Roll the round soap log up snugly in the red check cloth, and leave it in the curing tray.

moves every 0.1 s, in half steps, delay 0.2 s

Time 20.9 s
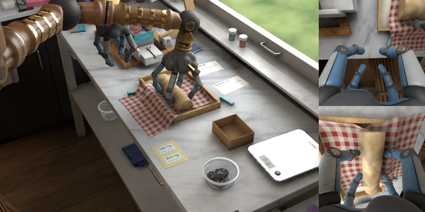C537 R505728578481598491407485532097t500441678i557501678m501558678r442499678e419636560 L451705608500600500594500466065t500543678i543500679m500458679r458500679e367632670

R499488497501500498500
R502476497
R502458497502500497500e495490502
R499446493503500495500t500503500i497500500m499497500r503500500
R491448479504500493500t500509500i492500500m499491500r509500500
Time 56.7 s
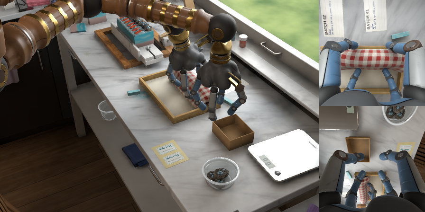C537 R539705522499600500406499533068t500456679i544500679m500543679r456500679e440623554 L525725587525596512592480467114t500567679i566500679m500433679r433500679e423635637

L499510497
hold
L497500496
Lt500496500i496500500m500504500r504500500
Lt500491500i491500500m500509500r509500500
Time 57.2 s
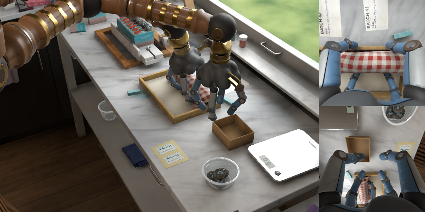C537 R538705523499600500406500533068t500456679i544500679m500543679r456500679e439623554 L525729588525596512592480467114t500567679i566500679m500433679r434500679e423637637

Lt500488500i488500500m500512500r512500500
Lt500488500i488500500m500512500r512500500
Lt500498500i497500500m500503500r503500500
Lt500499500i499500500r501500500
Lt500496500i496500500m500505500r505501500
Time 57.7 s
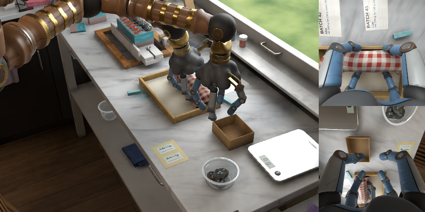C537 R538705523499600500406500533068t500456679i544500679m500543679r456500679e440623554 L525729587525596512592480467090t500554679i555500679m500444679r444499679e423637637

Lt500494498i492500498m500508498r508501498
Lt500490497i485500496m500515496r515501496
Lt500486496i480499494m501520494r521501494
hold
L495496497m504517496
L489496496t500488497
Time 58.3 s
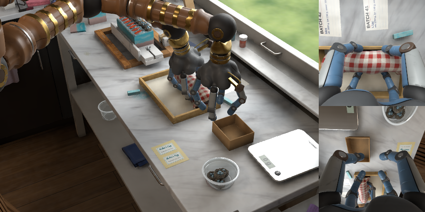C537 R538705523499600500406499533068t500456679i544500679m500543679r456500679e440623554 L525729587526596512592480467084t500552678i550503678m496448678r448496678e423637637

L483496493t500489497i487495496m505514496r515506496
L480494491t500490498i488495497m505513497r514506497
L480494491498502503500t500491498i490495498m505511498r512507497
L480494491496500507500t500492498i491495498m505510498r511507498
L478494490495500513500t500493498i492495498m505509498r510507498
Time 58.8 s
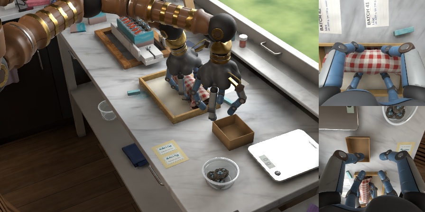C537 R538705523499600500406499533068t500456679i544500679m500543679r456500679e439623554 L522729587526596512592480467081t500550678i548505678m495450678r449493678e422637638

L476496489491500520500t500494499i494495499m505507499r508507499
L475496491488500525500t500495499i496495499m505505499r507506499
L475496491488500525500t500496499i497495499m505504499r506506499
L475496491488500525500r505506499
L475496491488500525500t500497500i498495500m505503500r504507500
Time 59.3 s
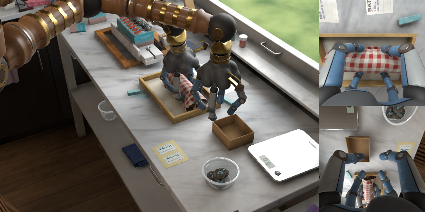C537 R538705523499600500406500533068t500456679i544500679m500543679r456500679e439623554 L516729585514599506594489468081t500550679i549505678m495449678r449494679e422637638

L477494492489500524500i498495500m504502500r503506500
L478496490490500522500t500498499i499495500
L480498491494500515500t500497499
L482498492497500510500m504502499r504505499e503518490
L485498494496500507500e505514491
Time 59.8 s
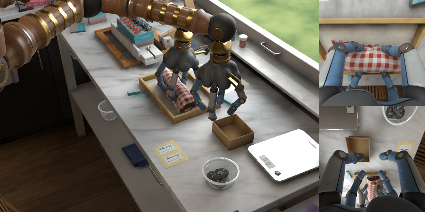C537 R538705523500600500406500533068t500456679i544500679m500543679r456500679e439623554 L509728582488599494594509467084t500551679i551505679m496448679r447495680e425639634

L491498495e504506493
L495496497t500496499i496496499m503504499r505505498
Lt500495499i495496499m503505499r506505498
Li494496499r507505498
Lt500494499i493496499m503506499
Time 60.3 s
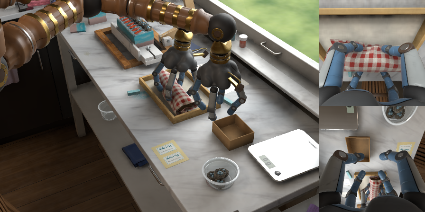C537 R538705523499600500406499533068t500456679i544500679m500543679r456500679e439622554 L505728581483598492593513467084t500552679i552504679m497448679r447495679e425641633

hold
Li494496499
Lt500495499i495496499m503504499r506505499
Lt500496499i496496499r505505499
Lm503503500
Li497496499r504505499
Lt500497499m503502500
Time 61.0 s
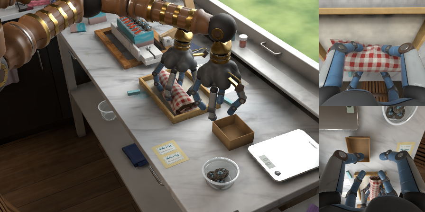C537 R538705523499600500406499533068t500456679i544500679m500543679r456500679e439622554 L505729581483598492593513467084t500552679i551504679m497448679r447495679e425641634

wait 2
Lm503503499r504504499
L499496497t500498499i498496499m503501499r503504499
Lt500503500i503496500m503497500r498504500
Lt500508500i508496500m503492500r493504500
Lt500509500i509497500m502492500r492504500
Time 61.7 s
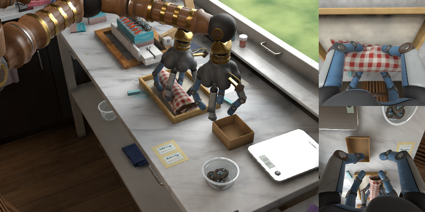C537 R538705523499600500406499533068t500456679i544500679m500543679r456500679e439622554 L505728581483598492593513467085t500552679i552504679m497447679r447496679e425641633

L501498498i508498500m501493500r493502500
Li504499500m500497500r497501500
L499498497501500503500i501500500
L499498497
L503496499501500498500
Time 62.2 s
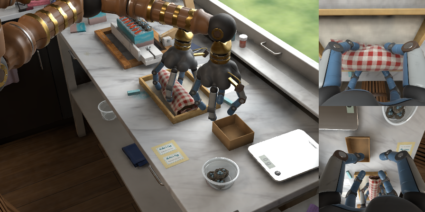C537 R538705523499600500406500533068t500456679i544500679m500543679r456500679e439622554 L506728581483598492593513467104t500562679i562500679m500438679r438500679e425641633

L503494502502500497500
L503490502502500497500
L506488501503500495500
L510486503504500493500
L510484503504500493500
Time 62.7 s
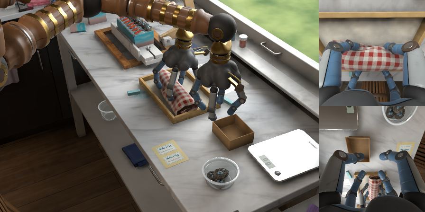C537 R538705523499600500406499533068t500456679i544500679m500543679r456500679e440622554 L507727582484598493593513467104t500562679i562500679m500438679r438500679e426640633

L511484504504500493500
L513484505504500493500
L513484505504500493500
L515484506502500492500
L515484506502500492500
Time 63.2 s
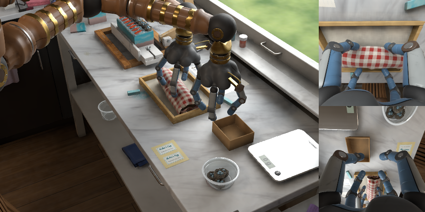C537 R538705523499600500406499533068t500456679i544500679m500543679r456500679e440622554 L510724584490599496594508467104t500562679i562500679m500438679r438500679e425637634

L515486506504500493500
L515488506504500493500
L515488506504500493500
L515490506503500495500
L515494506r501500499
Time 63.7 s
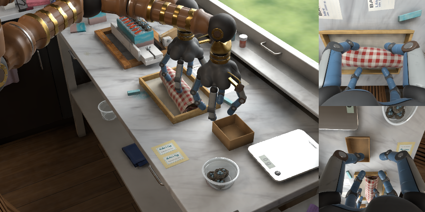C537 R538705523499600500406500533068t500456679i544500679m500543679r456500679e440622554 L516720586498600499594502467104t500562679i562500679m500438679r438500679e425634635

L513496505
L511496504
L510496503
L508496502
L506498501501500498500
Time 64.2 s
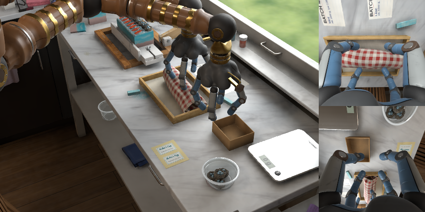C537 R538705523499600500406500533068t500456679i544500679m500543679r456500679e440623554 L520718588499600500594501467104t500562679i562500679m499438679r438500678e427633633

L506498501
L506496501
L504496500
hold
hold
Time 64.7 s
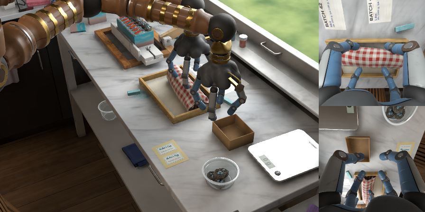C537 R538705523499600500406500533068t500456679i544500679m500543679r456500679e439622554 L522718589499600500594501467104t500562679i562500679m500438679r438500678e428633632

hold
hold
hold
L498500499
hold
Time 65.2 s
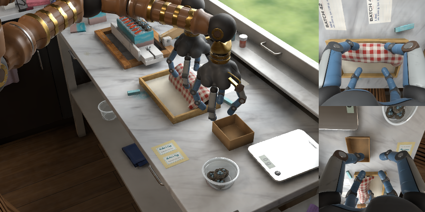C537 R538705523499600500406499533068t500456679i544500679m500543679r456500679e439622554 L522718589500600500594500467104t500562679i562500679m500438679r438500678e428633632

hold
hold
L499504497
L503512499
L504518500
L505518498
